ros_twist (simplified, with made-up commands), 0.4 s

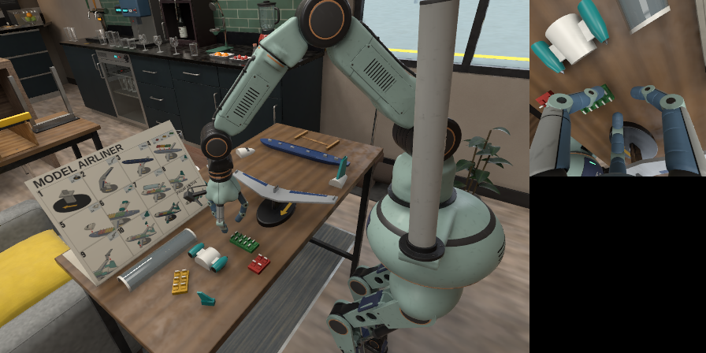R 369 325 58, 1 1 -100, 48 -88 0, 45, tips 0 -31 147, 26 15 147, -26 15 147. Base. Camera -136 785 631, 52 -66 -54, -81 -59 -5

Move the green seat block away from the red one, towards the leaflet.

twist: {linear: {x: -0.093, y: 0.001, z: -0.013}, angular: {x: 0.00, y: 0.01, z: 0.01}}
gripper: {position: 0.052}
thumb: {thumb_x: 0.000, thumb_y: 0.000, thumb_z: 0.000}
index: {index_x: 0.000, index_y: 0.000, index_z: 0.000}
middle: {middle_x: 0.000, middle_y: 0.000, middle_z: 0.000}
cmd_vel: {linear: {x: 0.000, y: 0.000}, angular: {z: 0.000}}
